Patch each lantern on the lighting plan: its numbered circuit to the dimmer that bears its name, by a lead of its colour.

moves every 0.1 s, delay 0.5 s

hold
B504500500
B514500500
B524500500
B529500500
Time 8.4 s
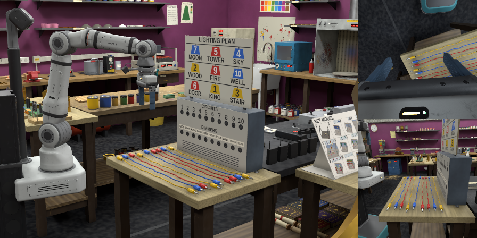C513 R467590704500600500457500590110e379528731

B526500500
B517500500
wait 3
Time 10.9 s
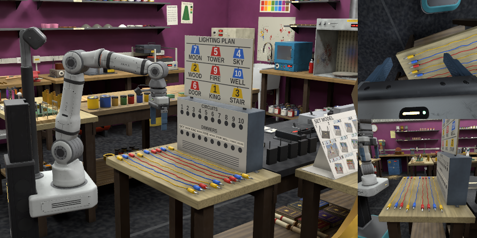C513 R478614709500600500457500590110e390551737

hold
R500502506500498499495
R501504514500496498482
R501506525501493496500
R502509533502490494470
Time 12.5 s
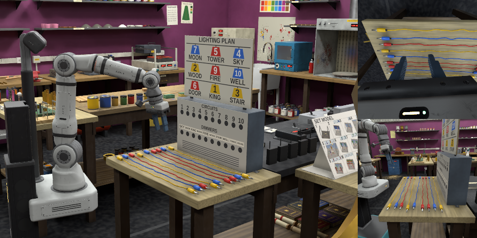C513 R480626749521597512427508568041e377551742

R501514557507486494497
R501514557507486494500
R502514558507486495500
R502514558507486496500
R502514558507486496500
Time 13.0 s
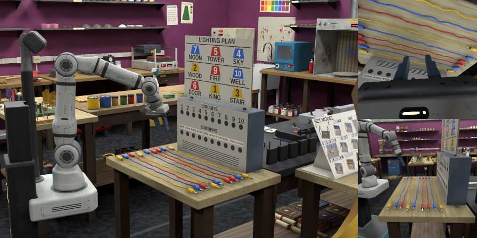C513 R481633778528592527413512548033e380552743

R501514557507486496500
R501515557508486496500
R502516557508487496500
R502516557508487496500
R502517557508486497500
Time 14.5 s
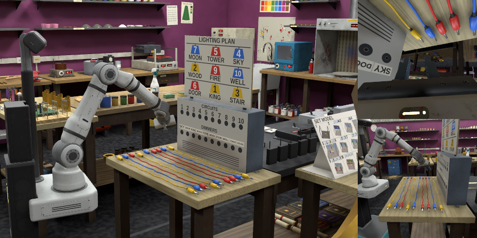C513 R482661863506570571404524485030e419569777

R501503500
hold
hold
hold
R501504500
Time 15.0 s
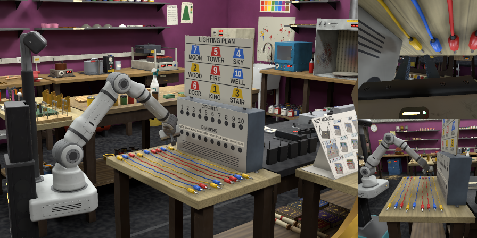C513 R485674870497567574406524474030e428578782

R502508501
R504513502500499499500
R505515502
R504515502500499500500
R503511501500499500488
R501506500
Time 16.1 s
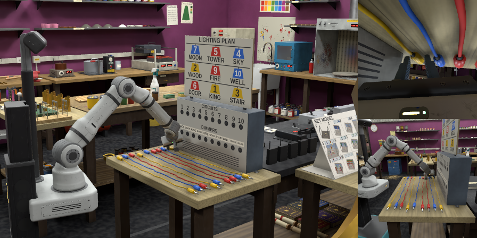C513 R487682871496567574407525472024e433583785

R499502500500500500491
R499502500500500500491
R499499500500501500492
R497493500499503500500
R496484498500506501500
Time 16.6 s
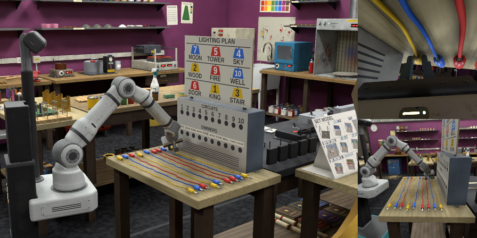C513 R487682871496568574407525472017e433583785

R494475496500510501500
R494469492500513502500
R493466488499516502500
R494465483499518503500
R495466481500518504500
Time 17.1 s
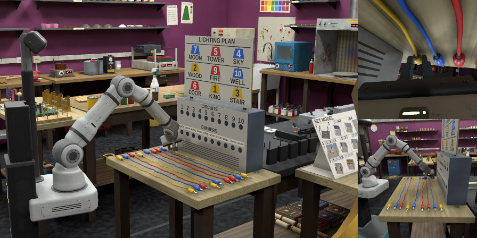C513 R486679871499568574406525476017e430580784

R496467480501518505500
R497467479501519505500
R499466477501519504500
R501465475501518504500
R504464472501518505500
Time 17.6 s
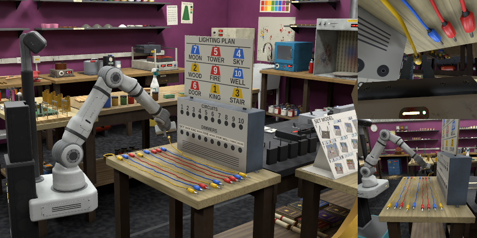C513 R483663864517568571402520504017e416567776

R506462470501519505500
R510461467502519504500
R514461465503519504500
R519465467503519504500
R525471472502519504500
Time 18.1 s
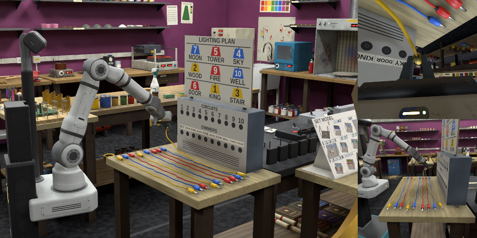C513 R483645851533569564407512536017e402558764

R529483482502517503500
R530495492502515502500
R524504501502512501500
R516508506501509500500
R509507505500505500500
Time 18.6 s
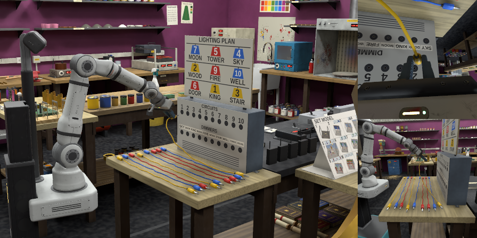C513 R492627835548569553424503564017e393554754

hold
hold
hold
hold
hold
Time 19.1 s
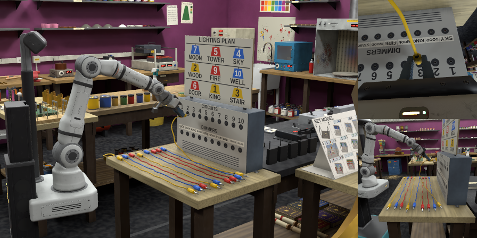C513 R503627835556569545437501578017e398556758

R505501507500502500500
R510503513500503500500
R511503514
R509501509
R509499507
R511500508
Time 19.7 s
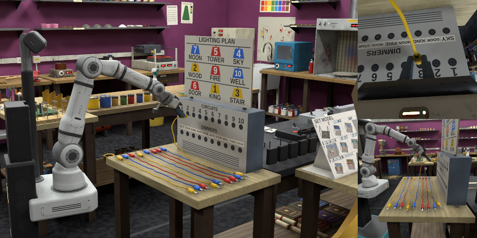C513 R503627835556570545437500578017e399556759

R513500510
R514498511
R516499513
R518500514
R517501513
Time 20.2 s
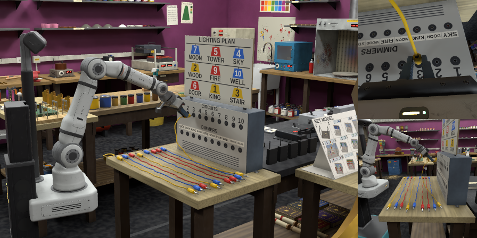C513 R508628841557570543439501580017e405559764

R510500507
R503500502
R498500498
R497500497
R497500497
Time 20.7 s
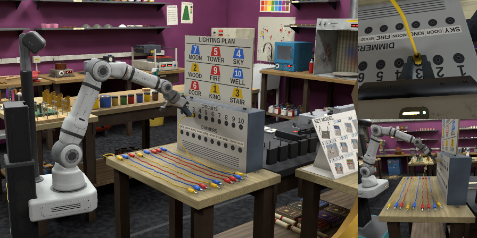C513 R513628845556571543439500579017e409561767

hold
hold
hold
R497500497499501501517
hold
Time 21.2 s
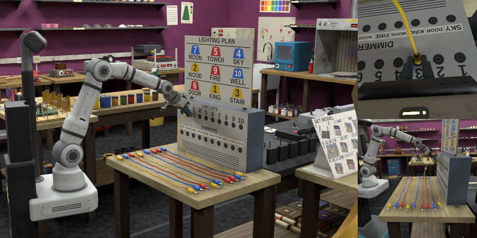C513 R513628845557569544439500579016e408561766

hold
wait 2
R500501500500500500500
R498498498
R494493496
R490487490500501500500
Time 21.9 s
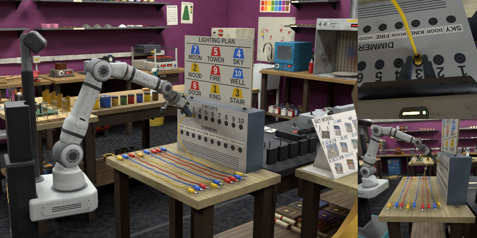C513 R512628844557570543439501580030e408560766

R487481482500502501500
R491481469501506502500
R501487456501511503500
R514498449502515504500
R524508448502517505500
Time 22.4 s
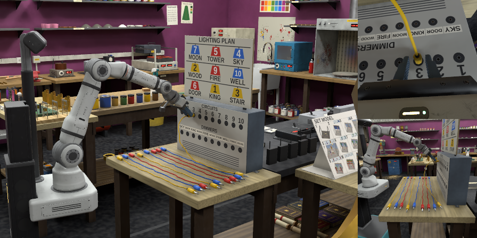C513 R511627843557570543440501580033e405559764

R531515451502518505500
R534519454503518504500
R534520455503518504500
R534521456503517504500
R535522458503517504500
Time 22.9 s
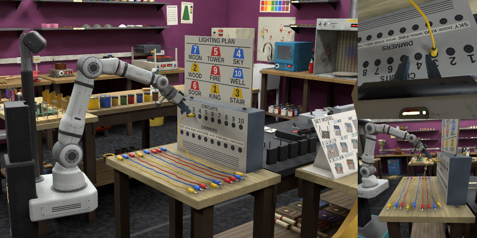C513 R512621823560572535454496589033e400556757

R536523458503517503500
R535524459504517503500
R535524459504517502500
R535525460504516502500
R535526460504516502500
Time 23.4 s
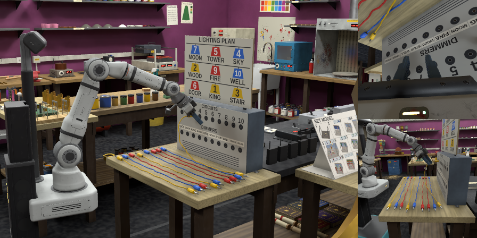C513 R529631800563575519484488598033e412560756

R534528462504515502500
R533530464503514501500
R532534468503512501500
R530538471503511500500
R525540480502511500500
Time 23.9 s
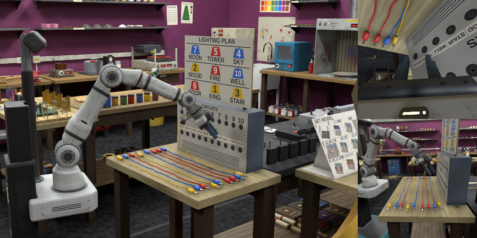C513 R548644779562578506514481597033e429568754

R516539492501510500500
R508532502500507500500
R504523504500505500500
R502513503
hold
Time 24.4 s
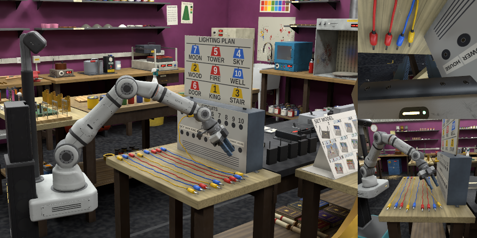C513 R565661763561579497536476590033e446582752

hold
R499500500
hold
R500502500500500500490
R501506501499500500500
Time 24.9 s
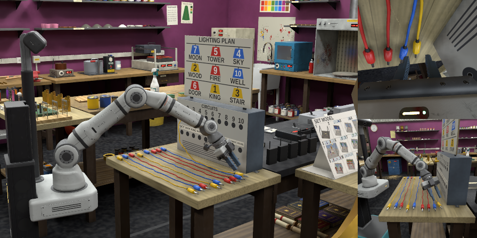C513 R569674763560580491545476586033e451589754

R502512502498501501500
R503517503497501502500
R503517503497500503500
R502514503498500502500
R501512501498500502495
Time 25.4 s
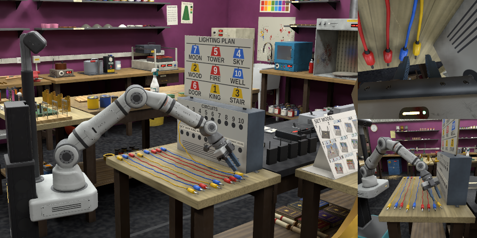C513 R569675763560580491545476586030e451589755

R500510499
R500502499500500500500
hold
hold
R500501500500500500482
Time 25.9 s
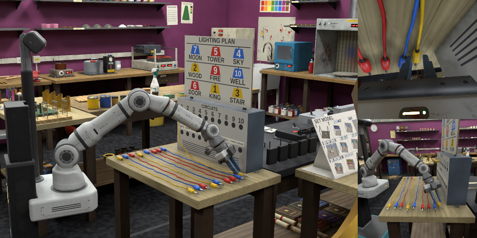C513 R570682765557581487547481586019e455594757

hold
R500500500
R499495499501498500500
R498489498500496500500
R497479497500492500500
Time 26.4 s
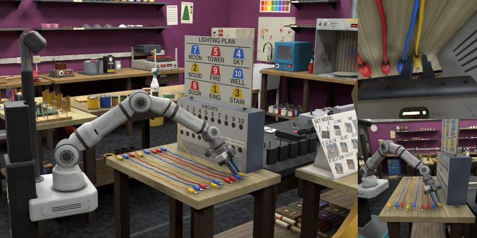C513 R570682764557581486547482587017e455594757

R494474498499489500500
R489471499499486501500
R484473502498484501500
R481474504497482501500
R479477505497481501500
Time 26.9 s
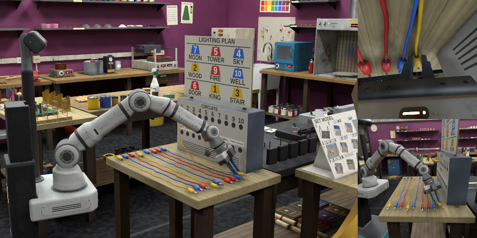C513 R570681764557581488544482588016e454593756

R477478507497481501500
R475479509497481500500
R472480513496481500500
R470480515496482500500
R468482519496482500500
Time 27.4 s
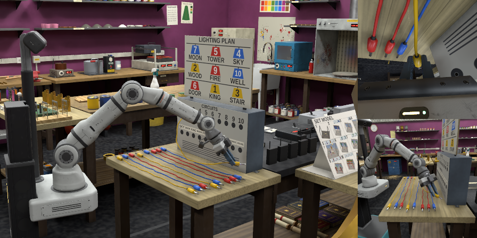C513 R562666764558582502518486597016e444580751

R466483522496481500500
R466486526497481499500
R468489529497481499500
R475496534497482499500
R483503537497482499500
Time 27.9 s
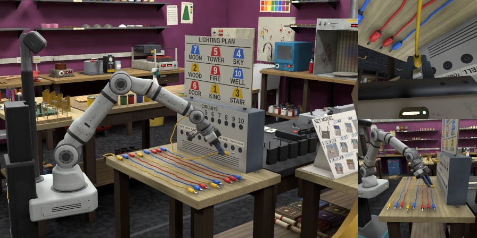C513 R550657769555582514488491599016e434571750

R494510535498484499500
R501512529499487500500
R507512519499491500500
R508509511500494500500
R505505504500496500500
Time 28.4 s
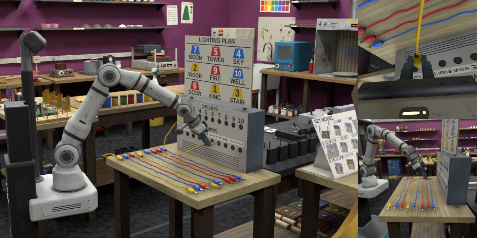C513 R533651785550582528454498589016e422564752

hold
hold
hold
R500500500
hold
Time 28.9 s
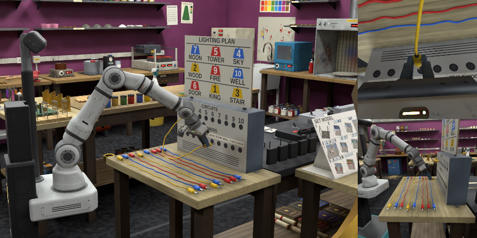C513 R534657796544583534439500579016e427568755

R503501504
R506502507501500499500
R508503509
R508501509500499499500
R507500508
R508500507
R510500507
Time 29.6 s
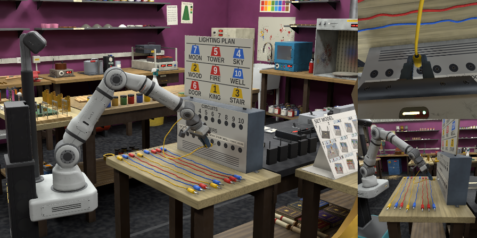C513 R535657797544583535437500578016e428568755

R511500509
R513500510
R514499510
R516499512
R518499514
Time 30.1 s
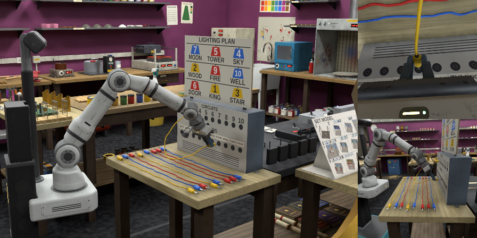C513 R539658802544582536437501577016e432572758

R514499511
R509500507
R504500503
R499500499
R498500498
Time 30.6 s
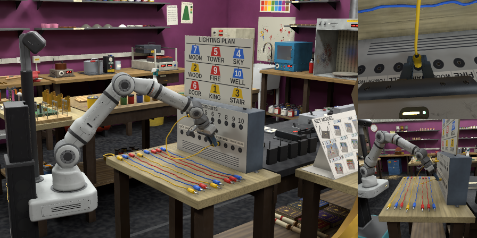C513 R544658806543584535436500577016e437575760

hold
hold
hold
R499500498501500500516
hold
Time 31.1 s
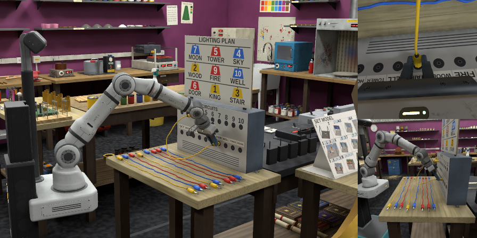C513 R544658806544583535437501577016e436575760

hold
hold
hold
hold
R499498500
R496494498
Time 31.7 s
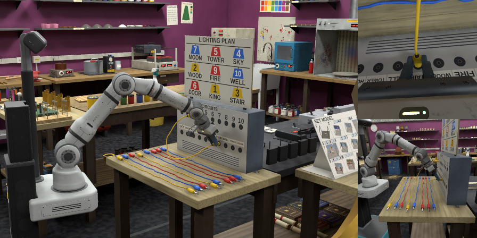C513 R544658806544582536436500577022e436575760

R493488495
R489479491
R485470488
R480461484500502500500
R479454482500505500500
R482452484499510500500
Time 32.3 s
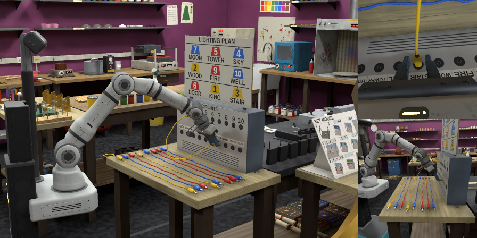C513 R544657805544582536437500577032e436574760

R487455488499515501500
R494463492499519502500
R499471493500520502500
R503481490500520501500
R505489484500520501500
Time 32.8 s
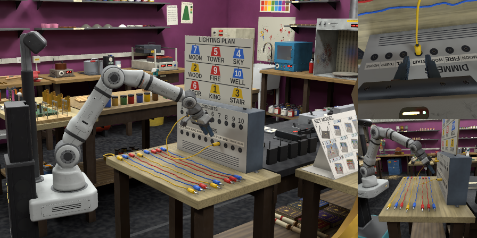C513 R535638797546582534440500580032e420564754

R508498478499520501500
R511506473499520501500
R513514467500520501500
R514519461500520501500
R516525457500520501500
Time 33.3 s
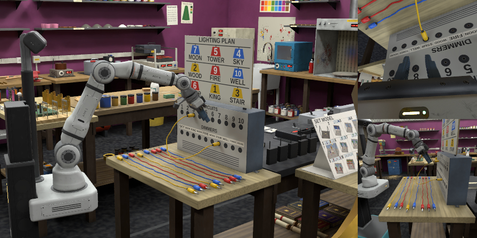C513 R533623792553583517470500595032e415561754

R518529457500520501500
R520532459500520501500
R521532462500520501500
R523533469500520501500
R525533476500520501500
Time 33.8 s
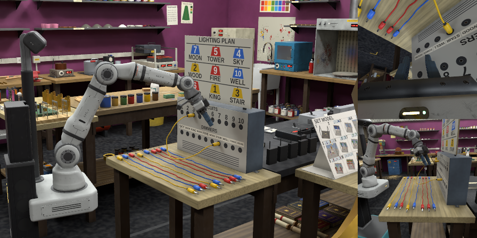C513 R539628776554584497505500600032e421564754

R528534486501520501500
R529535493501520501500
R529538498500520501500
R527540502500519501500
R519540503500515500500
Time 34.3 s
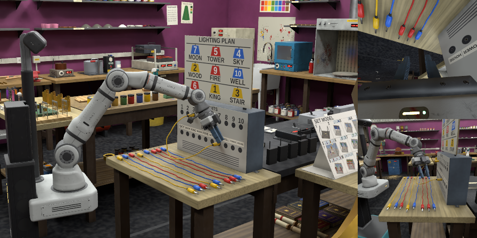C513 R551645757547586479540500592032e437574753

R511537501500511499500
R504528500500507499500
R501519500500505500500
R500509500
R499503500
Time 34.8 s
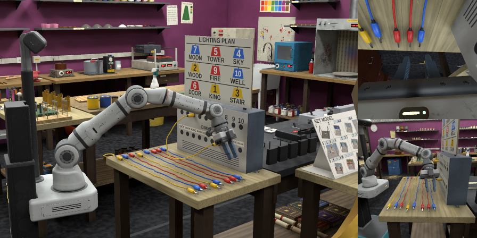C513 R565664755536587466569500572032e456596758

hold
hold
R500504500500499500494
R501508499
R502514499
